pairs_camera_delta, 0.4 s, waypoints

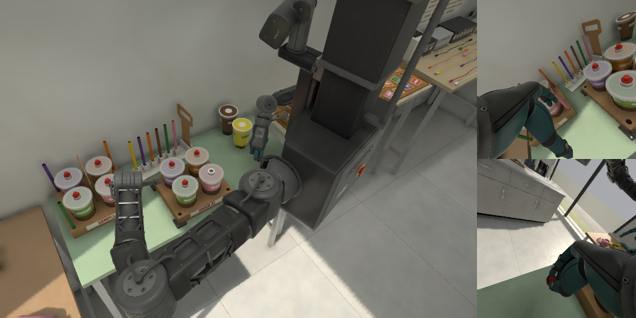R 86 -9 1394, -6 69 72, -28 69 -67, 5, tips 15 35 124, 24 56 126, 7 53 124, -10 42 57. L -349 123 1116, -6 67 74, 48 67 -57, 89, tips 14 5 124, 24 -98 126, 6 -99 125, -10 -40 66. Base. Camera 1151, 6 -67 -74

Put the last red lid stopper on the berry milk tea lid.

R: position x=-124 y=+8 z=-95 rotation rx=-0.9 ry=-0.4 rz=+0.6 grip=-5 thumb thumb_x=+1 thumb_y=+7 thumb_z=-2 index index_x=-2 index_y=-6 index_z=-2 middle middle_x=+0 middle_y=-1 middle_z=-1 ring ring_x=+0 ring_y=+1 ring_z=-1 | L: position x=+0 y=+0 z=+0 thumb thumb_x=+0 thumb_y=+0 thumb_z=+0 middle middle_x=+0 middle_y=+0 middle_z=+0 ring ring_x=+0 ring_y=-1 ring_z=-1 | base forward=+0 left=+0 turn_left=+0.0
